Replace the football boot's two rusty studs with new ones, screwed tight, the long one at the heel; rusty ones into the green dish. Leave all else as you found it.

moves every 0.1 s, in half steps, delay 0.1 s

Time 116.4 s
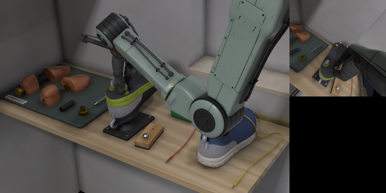C528 R481662573487599505541501591009t518537649i521574651m508554576r487551567e538637486

R500500502499428494500t501493500i499507499m500496505r500499506
R500500502500430492500t500496500i499504499m500499506r500499506
R498500501500430492500t501500500m500499509r500499507
R498500501502430490500t500503500i500499500m500501507r500499506
R498502500504430491500i500499500m500500506r500499505
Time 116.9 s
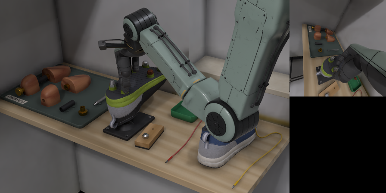C528 R481662573494600498475500597016t519531649i520580650m508552584r487549575e545639484

R499502498504432491500t500502500r500499503
R499500498506432491500i500499500m499500503
R498500500508430492500
R498500500508428492500
R500500498510428494500
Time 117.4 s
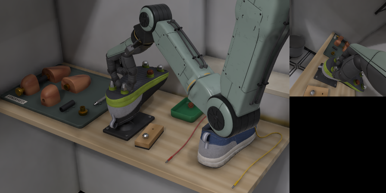C528 R480662573503600504420500561013t519534649i520579650m508552589r487548579e547638488

R500500498509428496500
R503500497509428498500
R502500499508426500500
R502502499506422499500
R502502499504418499500
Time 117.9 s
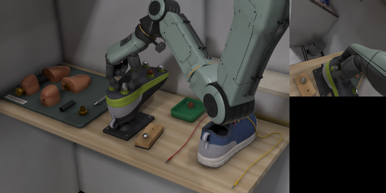C528 R481662573499599515400499495013t519534649i520579650m508552590r487548579e546636497

R502502500502416500500
R503502503502422500500
R504502501500436500500
R502502499498456500500
R500500500498478500500
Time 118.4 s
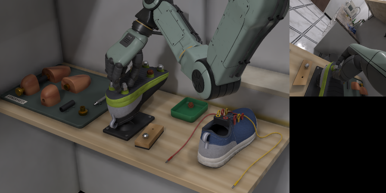C528 R481663573487598513426499432013t519534649i520579650m508552590r487548579e540628513

hold
hold
R500500500500502498500t500501500i500499500
Rt500505500i500495500
R498500500500502500500
